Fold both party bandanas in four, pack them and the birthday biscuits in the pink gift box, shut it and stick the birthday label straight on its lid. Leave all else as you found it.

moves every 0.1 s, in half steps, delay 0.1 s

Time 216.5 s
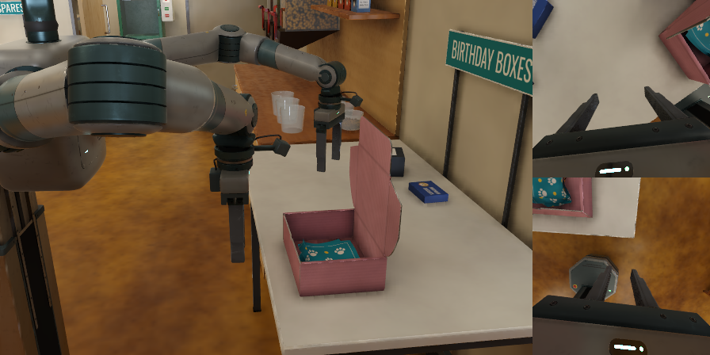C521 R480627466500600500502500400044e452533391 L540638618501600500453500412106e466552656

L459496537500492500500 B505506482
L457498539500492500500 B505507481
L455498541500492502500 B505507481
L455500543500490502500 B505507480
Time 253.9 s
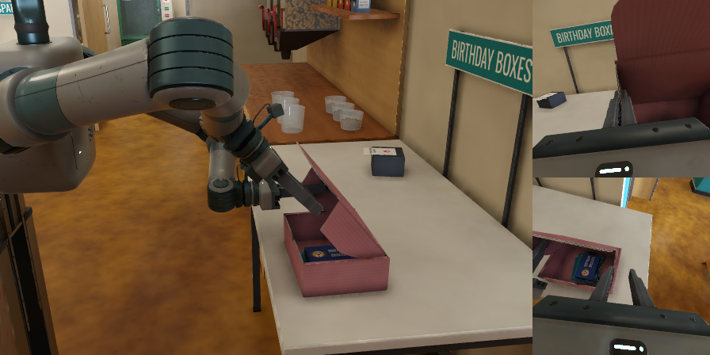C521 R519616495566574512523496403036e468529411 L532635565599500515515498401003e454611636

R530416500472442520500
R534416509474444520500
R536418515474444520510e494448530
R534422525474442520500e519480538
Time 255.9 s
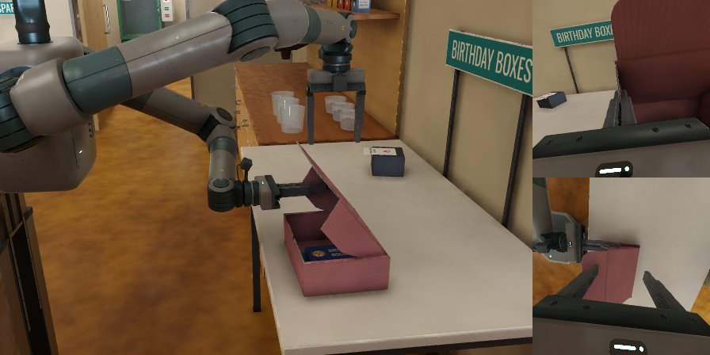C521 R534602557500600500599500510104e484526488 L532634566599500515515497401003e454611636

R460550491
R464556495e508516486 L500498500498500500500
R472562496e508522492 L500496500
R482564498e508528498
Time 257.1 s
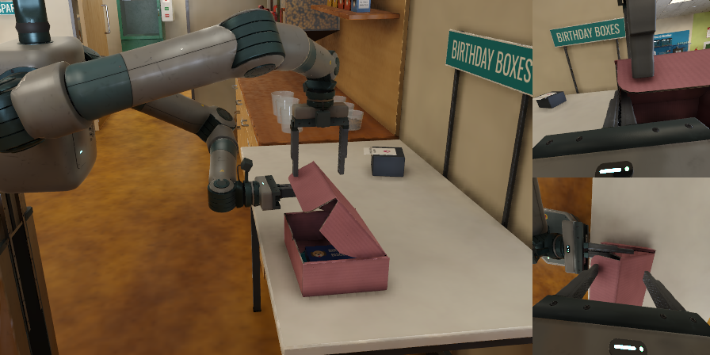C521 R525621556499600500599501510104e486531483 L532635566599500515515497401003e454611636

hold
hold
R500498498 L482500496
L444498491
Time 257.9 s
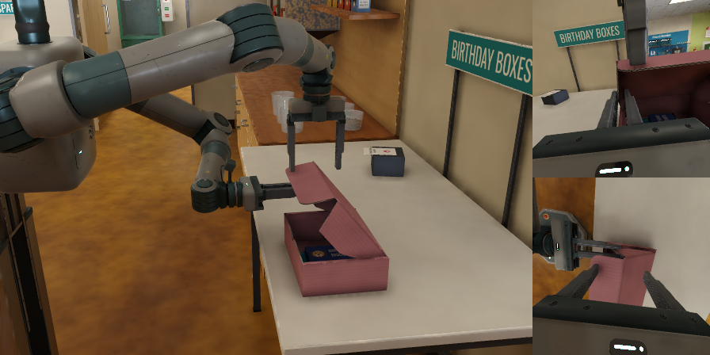C521 R524618556500600500599500510104e486530482 L517635563599501514514497401013e446620638

R488514498 L492514530490536522497
R490514498 L519520542486544530500
R492512498 L527522544484548532497
L527522544485548534500
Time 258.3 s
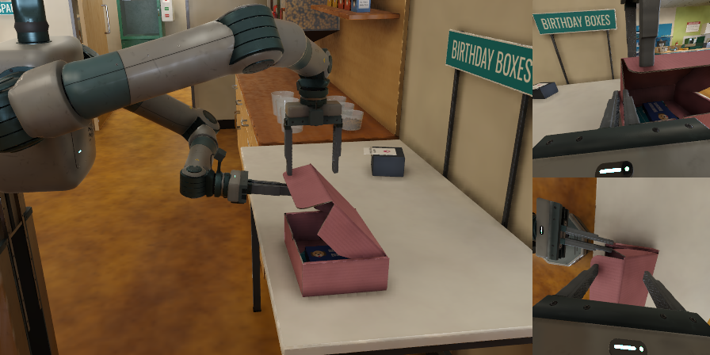C521 R522621556500600500599500510104e486530481 L514637567599513497498492400009e439614652

R496502496 L531526536486546532497e455390599
L536532519488540530500
L544538497490530522500
L548540477
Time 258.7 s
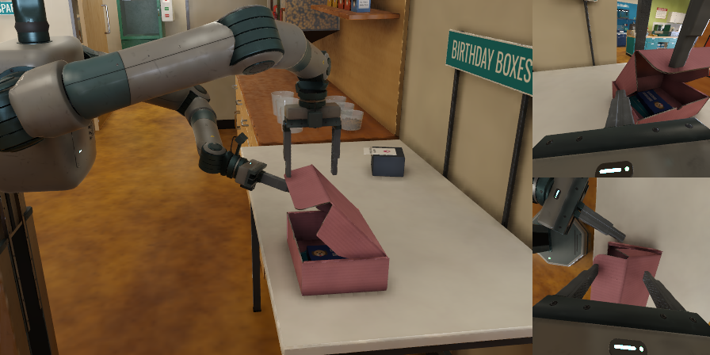C521 R521622556500600500599500510104e486531481 L519642574590530469474481405000e432596670

L542540469
L526536474
L510528486
hold
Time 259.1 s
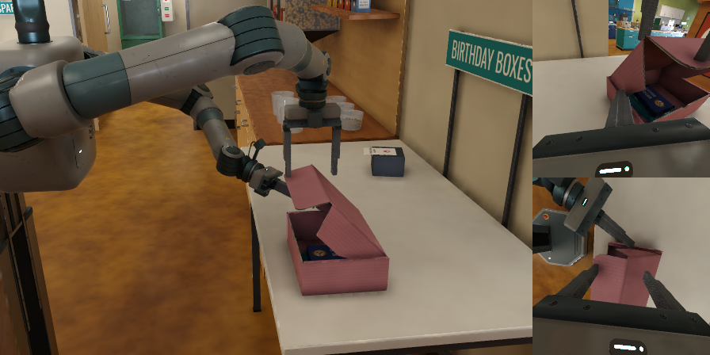C521 R521622555500600500599500510104e486531481 L527649570586534462468477408000e435597668

L496508498
hold
hold
R506514500
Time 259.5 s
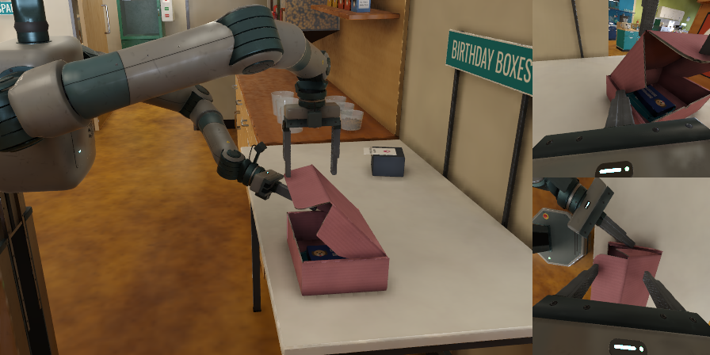C521 R521622555500600500599500510104e486531481 L527650570587533462468477408000e435598667

R514528502500502500500
R518542502e504532518
R518546502 Le510492498
R514548502502502498500
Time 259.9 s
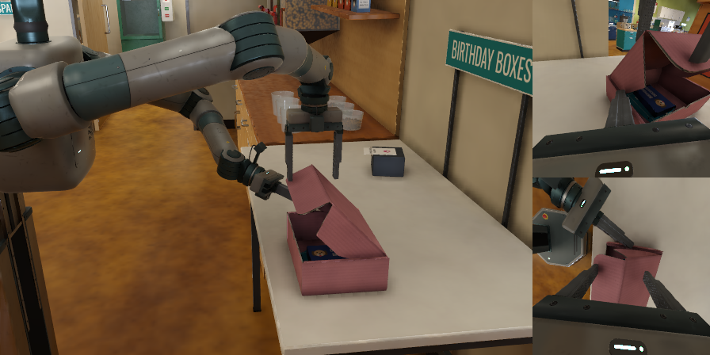C521 R523625556499600500600501510104e487534483 L527650570587533462468477408000e435599667

R510548502
R508548500
R506548498500500494500
R502550498502500490500
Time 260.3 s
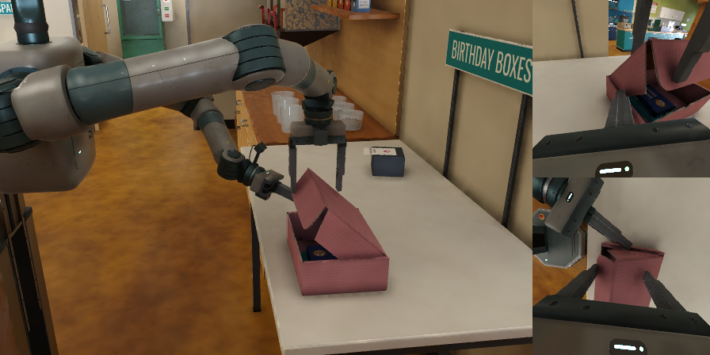C521 R525634556499600500600501509104e488539484 L527650570587533462468477408000e435598667

R498550498502500486500e502510502
R498544498502502480500
R496538498502500476500
R488536496502500480500
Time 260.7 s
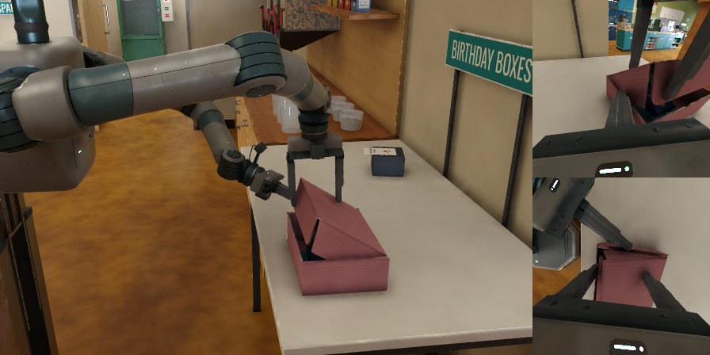C521 R525643556508600501599492508105e488540484 L527650570587533462468477408000e435597667

R484532496502500486500
R486524496
R490514496
hold
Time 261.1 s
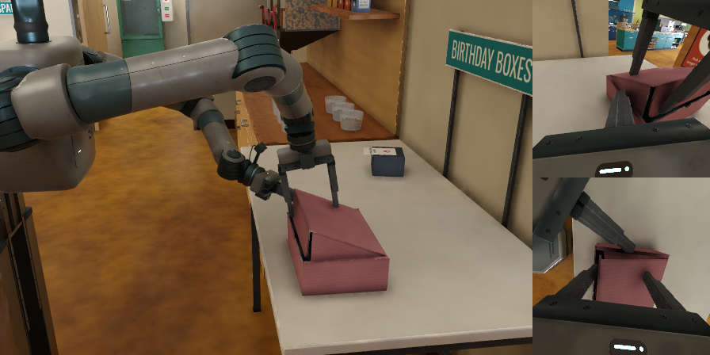C521 R524647556517598502598483508105e488539484 L527650570587533462468477408000e435597667

hold
R478504494500500506500
R464504495500500508500
R454506493498500512500
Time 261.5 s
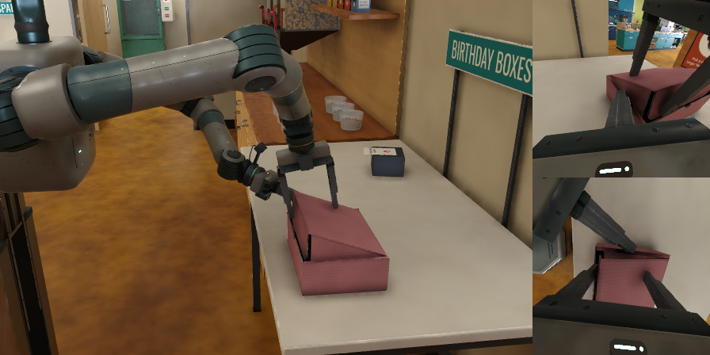C521 R523647556518598502598482508106e488539484 L527650570587533462468477408000e435597667

R458508495498500516500
R468514496498500520500
R480520496498500522500e506540504
R488524498498500520500e504540506
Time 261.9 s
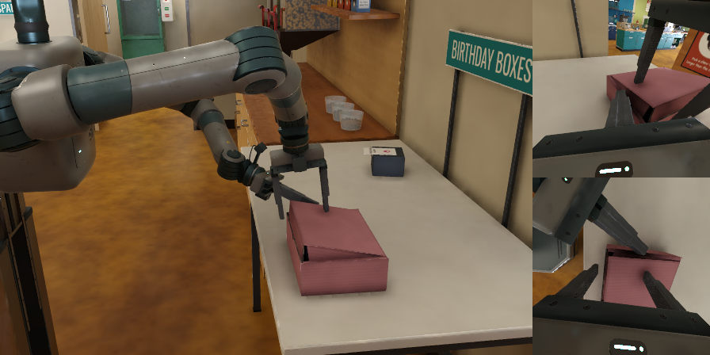C521 R517649555509600501599491508105e488542483 L527650570586533462468477408000e435597667

R492522498498500516500
hold
R494508498500498506500
hold
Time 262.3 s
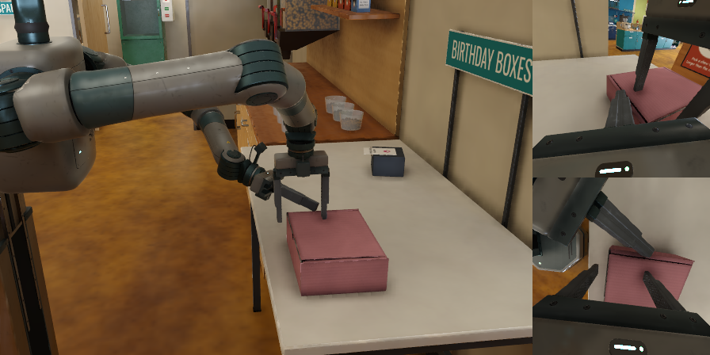C521 R516652555502600500600498508104e489545484 L527650570586533462468477408000e435598667

hold
hold
R496478488500500502495 L496484508504500502500
R498456472500500502465 L496464520510502500510
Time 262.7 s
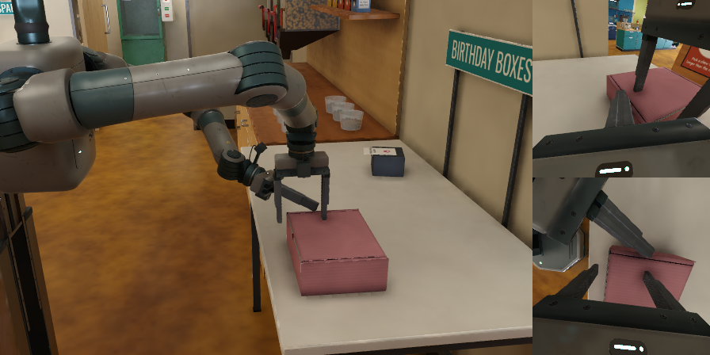C521 R516653555501600500600499509104e489546484 L527650570586533462468477408000e435598667

R503434440e499456442 L495444534528504492508
R505430410500500502475e497448418 L495436540548508483500
R506438384e494454398 L495438540562510477504
R508448374500500502484e490462390 L499442540566512477508
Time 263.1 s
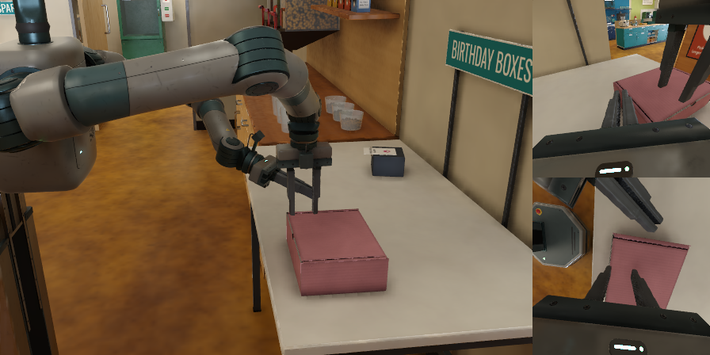C521 R516642545500600500600500509046e489539475 L527642576587535466465496407006e435589670

R508460370e486472388 L501452538568510477500
R508468370500500500485e482478388 L501456538566510475504
R504474368e478484388 L501464534566512475500
R504478366498500500485e472486390 L500468532566512475503
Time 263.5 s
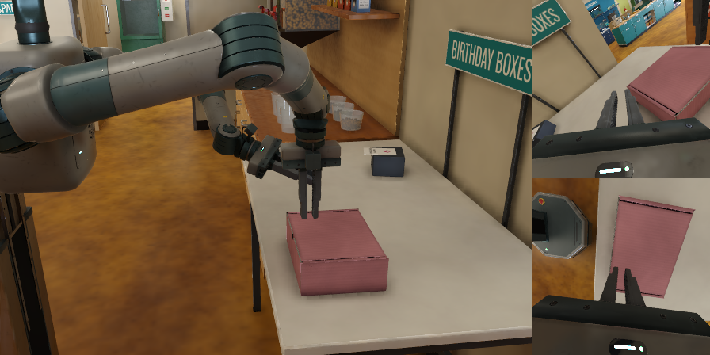C521 R518636522500600501600500509015e486532454 L527634583590534473461538416018e437577672

R504478366e468492392 L502470528568512475500
R506480374e467496400 L502472526566512475503
R503486412e477500434 L504472526566510475500
Re490502470 L504474528566510475503
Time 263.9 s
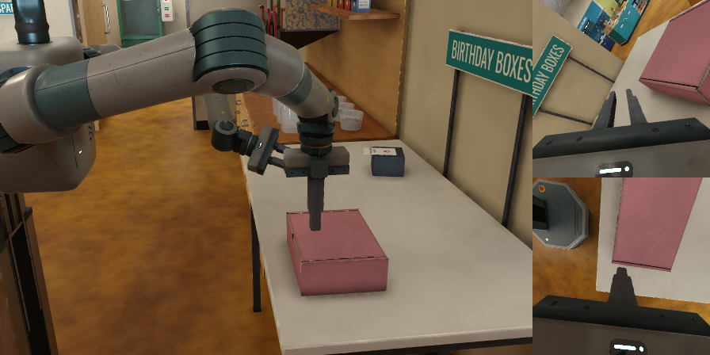C521 R519632500500600500600500509000e480529435 L528629588593529479464573442024e439570673

R498498490 L504474528566510475500e498490504
L502474530566512475504e486504510
L502474530566512475500e478516514
L500474526562512475500e480512512
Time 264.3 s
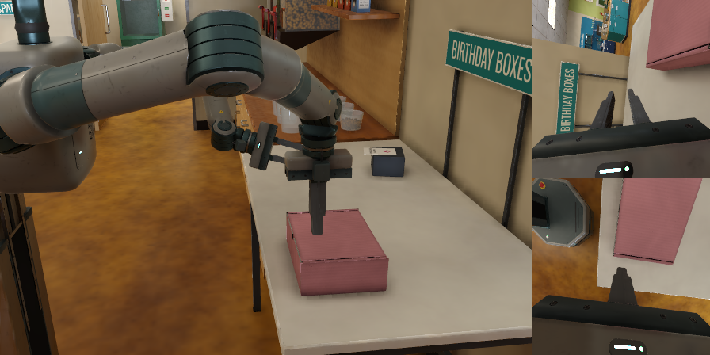C521 R519632497500600500600500509000e479529430 L529625593596523483474594478031e438567673

L500480516544508483500e488508506
R498498498
hold
hold
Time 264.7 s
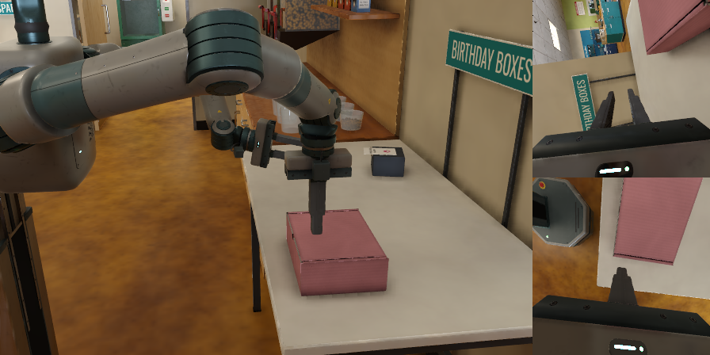C521 R519632497500600500600500509000e479529430 L529622596597518483483598503031e435568675

hold
hold
R498498498
L496498500
R498500496
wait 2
L498496498
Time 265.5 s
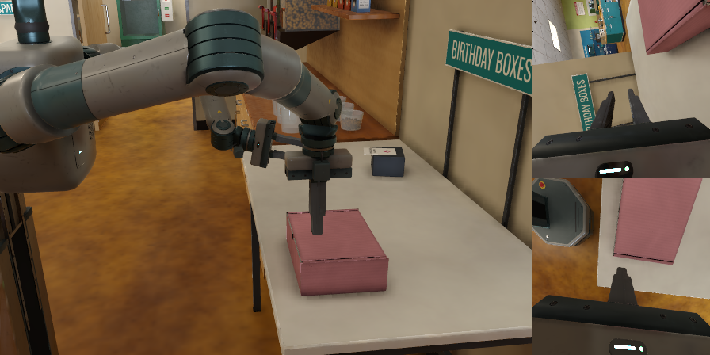C521 R519632497500600500600500509000e479529430 L529622596597518483482598503031e435568676

R498498500
B500501500
B502508501
B505521502
L498500504 B508536502
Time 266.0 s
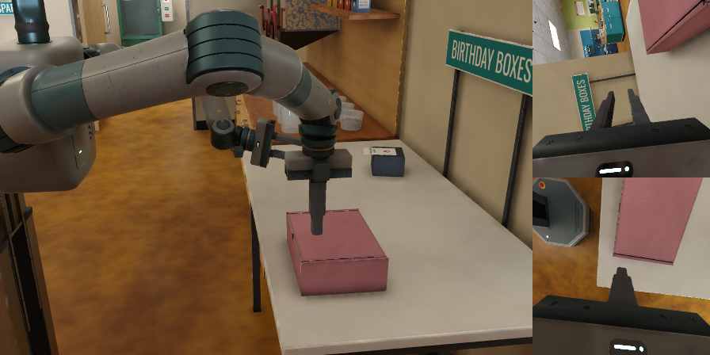C521 R520632497500600500600500509000e479529432 L529621597597518484482598503031e435568677

B511548503
B513556504
B514560505
B513558504
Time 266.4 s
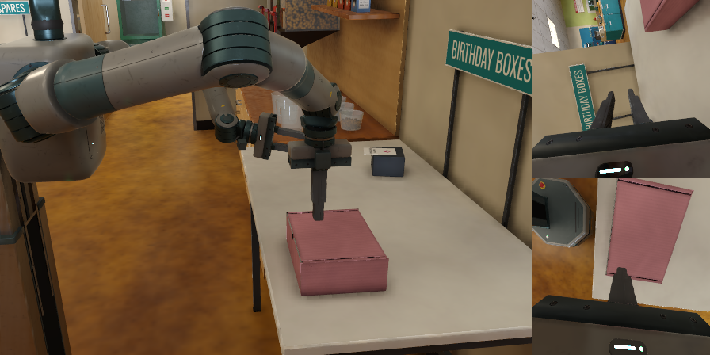C521 R522632518500600500599500510000e483529451 L531622617597518485482598502031e436568696

B512552504
B509541503
B506529503
B503514501
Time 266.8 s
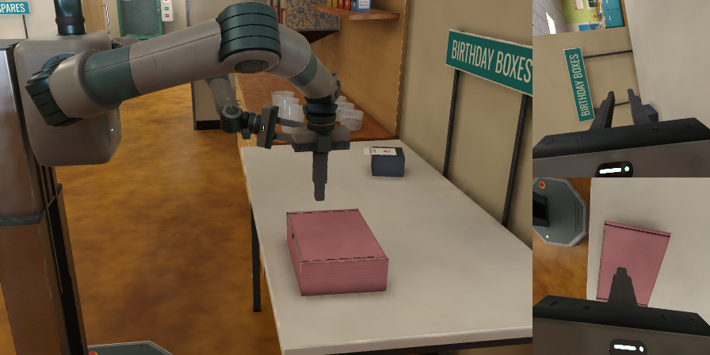C521 R525632543500600499599500511000e486529475 L533622642597518485482598502031e437568719

hold
hold
hold
hold
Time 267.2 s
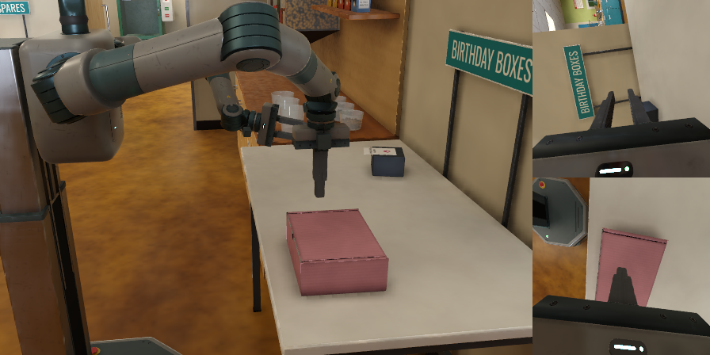C521 R526632545500600500599500511000e486529478 L533621645597518485482598502031e438568722

hold
hold
hold
hold
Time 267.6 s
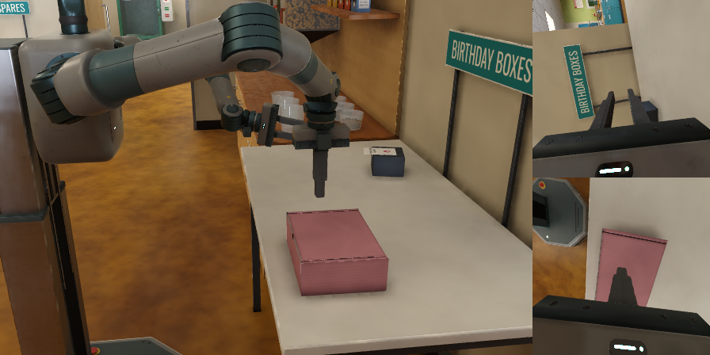C521 R526632546500600500599500511000e487529479 L533622646597518486482598502031e437568723

L522508528
L547520561
L565530591e478502514
L567532595e484502510
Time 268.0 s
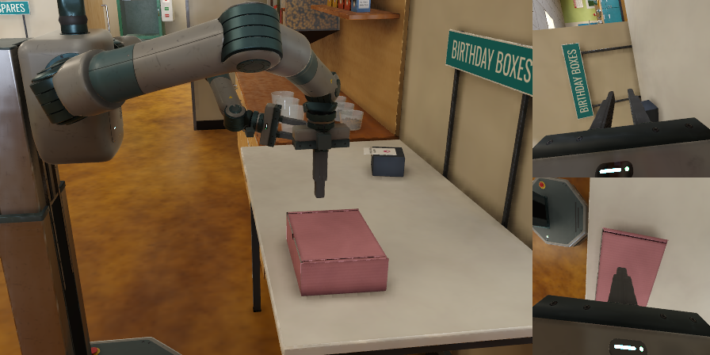C521 R526632546500600500599500511000e487529479 L536623649597518486482598502031e436568724

L567530595
L567530593
L567530593
L567530591e504526494
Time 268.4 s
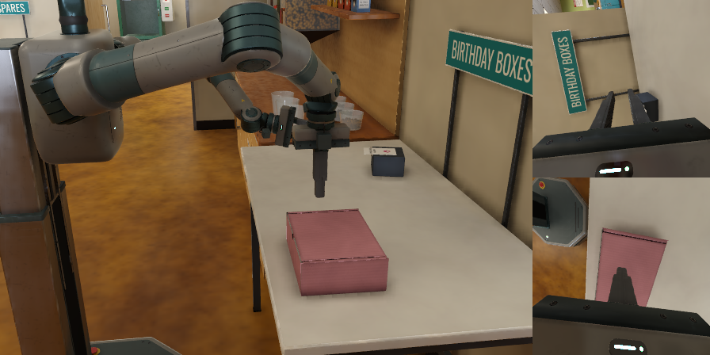C521 R526632546500600500599500511000e487529479 L549629666597518485483598502031e433569726

L567530593e514526488
L567530591e520528484
L567530593e524536480
L567530591e526544476
